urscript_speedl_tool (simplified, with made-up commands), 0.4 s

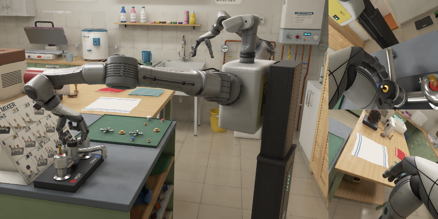R 231 226 1919, 0 100 0, -86 0 52, 104, tips 9 -10 133, 25 112 135, 7 113 135, -11 113 131. L -342 464 1133, 0 100 -1, -98 0 -22, 43, tips 14 -20 134, 25 -79 135, 7 -80 135, -11 -45 66. Base. Camera 1464, 0 28 96, 100 -2 0

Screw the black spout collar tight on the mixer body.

right: speedl(in_tool([0.001, -0.001, -0.001, 0.00, 0.00, 0.00]), a=5)
right: rq_move(0)
right: set_thumb([0.000, 0.000, 0.000])
right: set_index([0.000, 0.000, 0.000])
right: set_middle([0.000, 0.000, 0.000])
right: set_ring([0.000, 0.000, 0.000])
left: speedl(in_tool([0.001, 0.002, 0.001, 0.01, -0.01, -2.01]), a=5)
left: rq_move(153)
left: set_thumb([0.000, 0.000, 0.000])
left: set_index([0.000, 0.000, 0.000])
left: set_middle([-0.002, 0.002, 0.000])
left: set_ring([0.000, 0.005, 0.010])
set_base([0.000, 0.000, 0.000])
